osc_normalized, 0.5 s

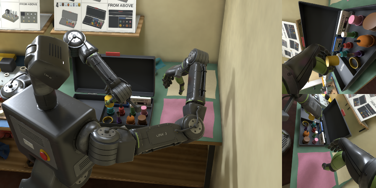R 558 -145 1017, 1 0 -100, 9 100 0, 59, tips 15 10 124, 21 84 125, 4 84 125, -12 85 122, -28 87 109. L 396 96 952, -18 65 -74, -96 -28 -1, 35, tips 14 -23 124, 21 -73 125, 4 -73 125, -13 -68 122, -28 -70 109. Base. Camera -446 -770 1953, 60 49 -63, 60 -80 -4

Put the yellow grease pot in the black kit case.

[0.000, 0.000, 0.000, 0.000, 0.000, 0.000, -0.23, 0.000, 0.000, 0.000, 0.000, 0.000, 0.000, 0.000, 0.000, 0.000, 0.000, 0.000, 0.000, 0.000, 0.000, 0.000, -0.098, 0.007, -0.064, 0.015, -0.018, 0.471, 0.59, 0.000, 0.000, 0.000, 0.000, 0.000, 0.000, 0.000, 0.000, 0.000, 0.000, 0.000, 0.000, 0.000, 0.000, 0.000, 0.000, 0.000, 0.000]
